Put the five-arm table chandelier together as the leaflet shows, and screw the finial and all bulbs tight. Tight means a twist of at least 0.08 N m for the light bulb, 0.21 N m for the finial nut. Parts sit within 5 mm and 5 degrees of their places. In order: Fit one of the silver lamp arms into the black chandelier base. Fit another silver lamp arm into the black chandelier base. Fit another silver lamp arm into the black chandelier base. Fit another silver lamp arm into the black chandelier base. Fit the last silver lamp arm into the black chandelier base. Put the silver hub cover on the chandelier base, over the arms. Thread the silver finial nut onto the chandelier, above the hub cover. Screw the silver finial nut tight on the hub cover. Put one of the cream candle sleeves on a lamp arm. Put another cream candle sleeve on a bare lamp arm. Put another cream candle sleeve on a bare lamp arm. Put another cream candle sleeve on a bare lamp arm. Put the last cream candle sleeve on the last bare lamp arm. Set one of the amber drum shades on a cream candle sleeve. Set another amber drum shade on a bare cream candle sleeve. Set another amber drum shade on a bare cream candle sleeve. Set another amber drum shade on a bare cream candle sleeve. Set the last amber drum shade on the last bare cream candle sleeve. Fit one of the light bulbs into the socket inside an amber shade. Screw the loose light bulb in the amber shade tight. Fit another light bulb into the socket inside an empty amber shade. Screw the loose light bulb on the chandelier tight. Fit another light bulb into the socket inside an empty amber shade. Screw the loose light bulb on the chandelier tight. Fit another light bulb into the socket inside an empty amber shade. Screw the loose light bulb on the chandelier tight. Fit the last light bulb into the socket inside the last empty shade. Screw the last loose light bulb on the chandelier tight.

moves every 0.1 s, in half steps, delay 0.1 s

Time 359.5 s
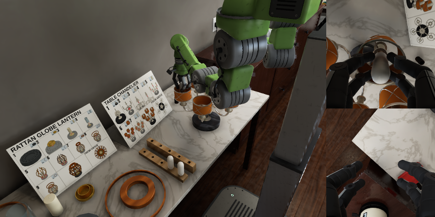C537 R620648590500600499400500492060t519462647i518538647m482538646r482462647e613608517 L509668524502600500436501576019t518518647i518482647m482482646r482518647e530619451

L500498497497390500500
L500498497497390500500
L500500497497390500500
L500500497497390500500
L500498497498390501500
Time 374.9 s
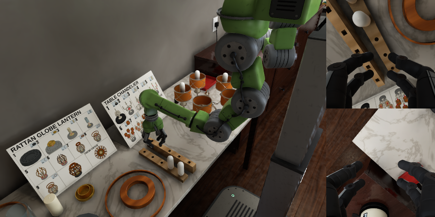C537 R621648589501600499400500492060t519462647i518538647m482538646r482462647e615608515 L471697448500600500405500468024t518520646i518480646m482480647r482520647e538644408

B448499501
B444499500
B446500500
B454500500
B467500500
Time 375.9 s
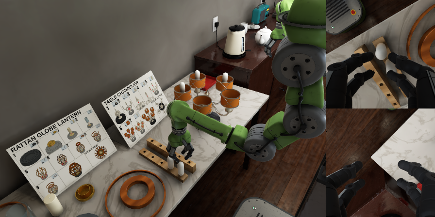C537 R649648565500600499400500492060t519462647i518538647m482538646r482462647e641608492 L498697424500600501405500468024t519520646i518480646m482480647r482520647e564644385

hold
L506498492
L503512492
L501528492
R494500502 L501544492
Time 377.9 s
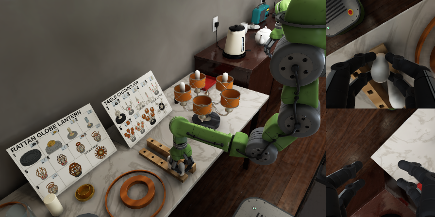C537 R649648565500600499400500492060t519462647i518538647m482538646r482462647e641608492 L499715422500600501405500468013t518514646i518485646m482487647r482513647e566648384

Lt500501500i500505500m500501499r500494499
Lt500499500i500503499m500504499r500497499
Lt500495498i500507497m500508497r500494497
Lt500490496i500511495m500513495r500490495
Li500512495m500512495r500489495
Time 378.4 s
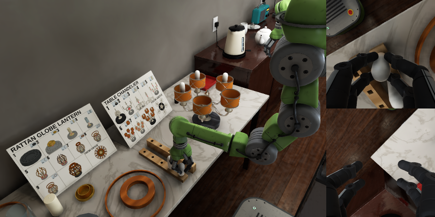C537 R649648565500600499400500492060t519462647i518538647m482538646r482462647e641608492 L499715422500600501405500468008t519512647i518488646m482491646r482509646e566648384

Lt499491496i500513495r500490496
Li500512495m500511495r500489495
hold
hold
L502482499
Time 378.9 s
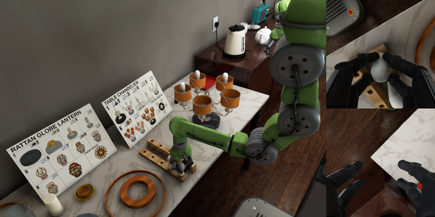C537 R649648565500600499400500492060t519462647i518538647m482538646r482462647e641608492 L499715422500600501405500468004t519510646i518490646m482494645r482507645e566648384

L502464499
L505452503500496500500
L515448511500492500500
L532442533500480500500
L550438555500466500500
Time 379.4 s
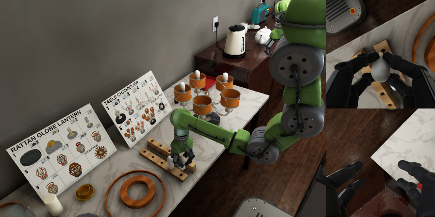C537 R649648565500600499400500492060t519462647i518538647m482538646r482462647e641608492 L501704424499600501407500464004t519510646i518490646m482494645r482507645e567647384

L565434568500458500500
L573432575502454499500
L575430578502452499500
L577430579500450497500
L575430581502450496500
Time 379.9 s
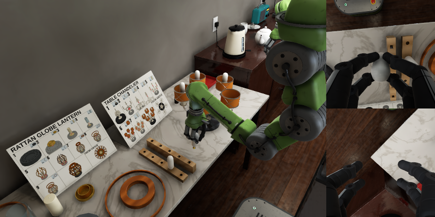C537 R649648565500600499400500492060t519462647i518538647m482538646r482462647e641608492 L519686443498600500429499430004t519510646i518490646m482494645r482507645e568644385

L574430579503452497500
L575430581502452499500
L577430579502452499500
L575428578503450497500
L574428576503450497500
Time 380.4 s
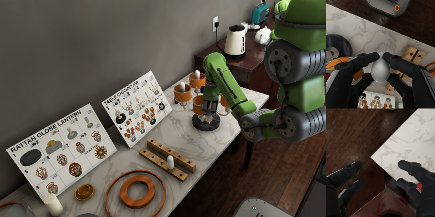C537 R649648565500600499400500492060t519462647i518538647m482538646r482462647e641608492 L539668465498600500466500406004t519510646i518490646m482494645r482507645e566636397

L575428578503452497500
L575428578502452499500
L577432579503450500500
L577442579504450499500
L570466572504456499500
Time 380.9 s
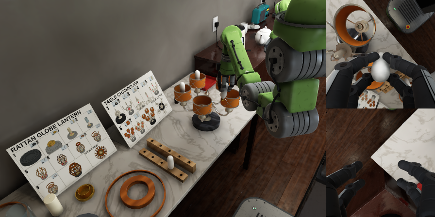C537 R649648565500600499400500492060t519462647i518538647m482538646r482462647e641608492 L559650487497600500511501401004t519510646i518490646m482494645r482507645e568617413

L559494562503462497500
L546528547503470497500
L532554531504478499500
L515560514503488500500
L505550503
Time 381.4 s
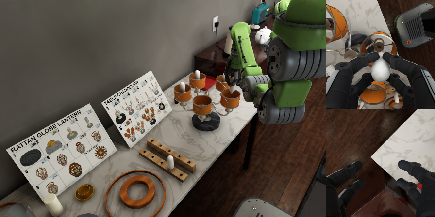C537 R649648565500600499400500492060t519462647i518538647m482538646r482462647e641608492 L572655501498600501539502408004t519510646i518490646m482494645r482507645e573619427

L502528499
hold
hold
hold
L493506498505500496500
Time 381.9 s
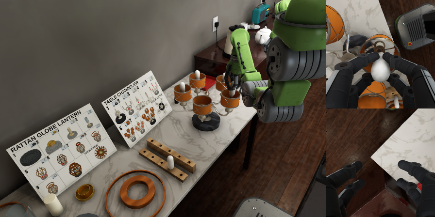C537 R649648565500600499400500492060t519462647i518538647m482538646r482462647e641608492 L572660501498600501540502408004t519510646i518490646m482494645r482507645e573624428

L489512499508500491500
L490518498
L497522497503500497500e498510494
L500524497e502508496
L500522497e500508497
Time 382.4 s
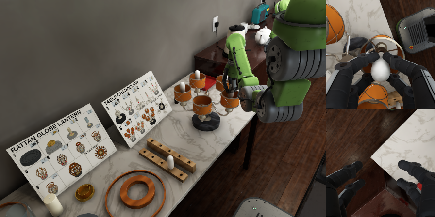C537 R649648565500600499400500492060t519462647i518538647m482538646r482462647e641607492 L571665502502600505540504408004t519510646i518490646m482494645r482507645e571628426

L500514497
hold
hold
L499500496498548501500
L500500497498596501500
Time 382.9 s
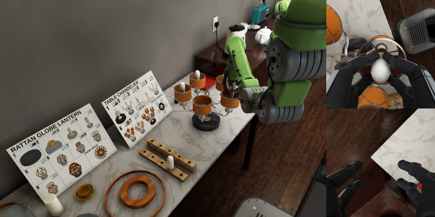C537 R649648565500600499400500492060t519462647i518538647m482538646r482462647e641608492 L571667502502600505536504407004t519510645i518490646m482494645r482507645e571629425

L499500498498616501500
L500500497498618501500
L500500497500616503500
L500500497500616503500
L500500497500616503500
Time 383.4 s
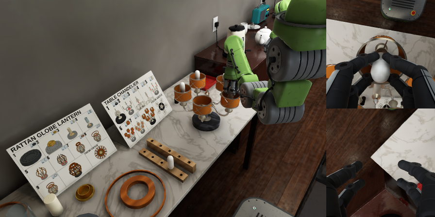C537 R649648565500600499400500492060t519462647i518538647m482538646r482462647e641608492 L571667502503600500436502423003t519510645i518490646m482494645r482507645e571624426

L500500497498616504500
L500500497498616504500
L500500497498618501500
L500500497498618501500
L500500497500618503500
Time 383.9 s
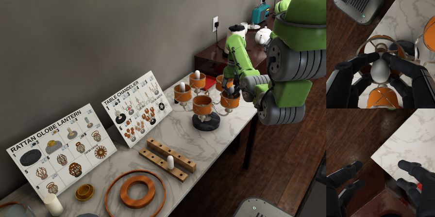C537 R649648565500600499400500492060t519462647i518538647m482538646r482462647e641608492 L571667502500600497402500521003t519509645i518490646m482494645r482507645e572618427

L500500497500616503500
L500500497498616501500
L500500497498616501500
L500500497500616503500
L499500496500618503500
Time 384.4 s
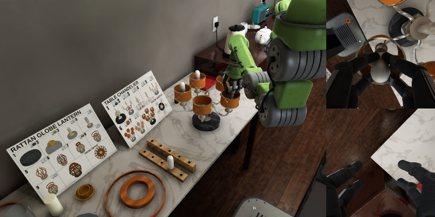C537 R649648565500600499400500492060t519462647i518538647m482538646r482462647e641608492 L571668502495600499472500596003t519509645i518490646m482494645r482507645e573614426

L499500496500618503500
L499500496498616501500
L500500497498616501500
L499500498500616503500
L497500497500616503500
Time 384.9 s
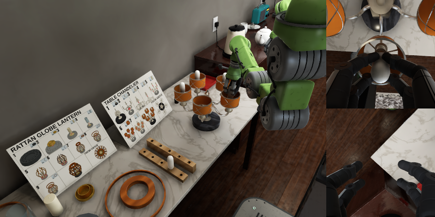C537 R649648565500600499400500492060t519462647i518538647m482538646r482462647e641608492 L571668501495600504572501569003t519509645i518490646m482494645r482507645e573611422

L497500497498616501500
L499500498498616501500
L499500498500616503500
L497500497498608501500m500510495
L497500497498568501500t500497499i500506497m500505497r500494497
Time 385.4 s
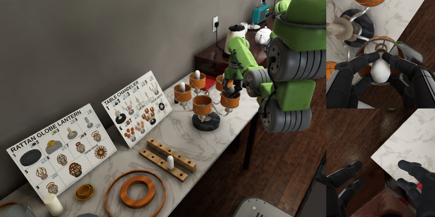C537 R649648565500600499400500492060t519462647i518538647m482538646r482462647e641608492 L571668502499600507595504469003t519509645i518490646m482494645r482507645e572608420

L500498497500526500500t500503501i500498500m500495500r500503500
Lt500507501i500493501m500489501r500510501
Lt499508501i500492501m500488501r500511501
Li500493501m500489501r500510501
Lm500496501r500504501
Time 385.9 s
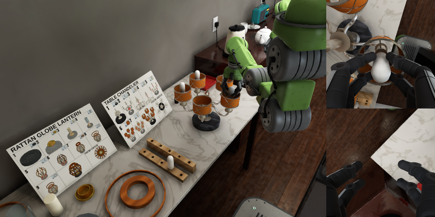C537 R649648565500600499400500492060t519462647i518538647m482538646r482462647e641608492 L571668502500600506587503450017t518517646i518484646m482484646r482516646e572607420

Li500499500r500500501
Lt500499500i500501500m500501500r500499500
L500500497
hold
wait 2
L500498497500454500500
